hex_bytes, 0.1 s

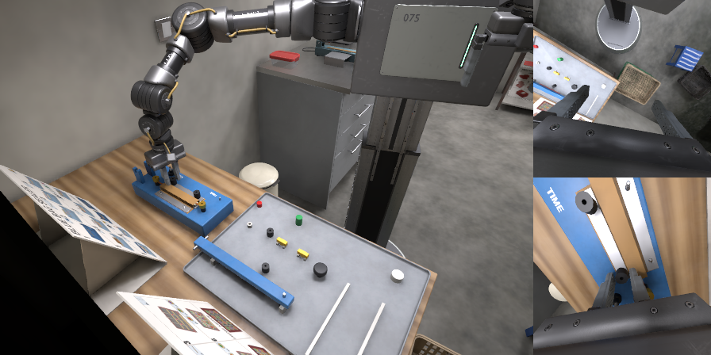R -324 629 767, 0 100 0, -72 0 -70, 26. L 457 249 586, 0 100 0, 96 0 -30, 110. Camera 714, -2 64 77, 100 2 0

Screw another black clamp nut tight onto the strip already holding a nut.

800800800800800800DE7800800800800800800000
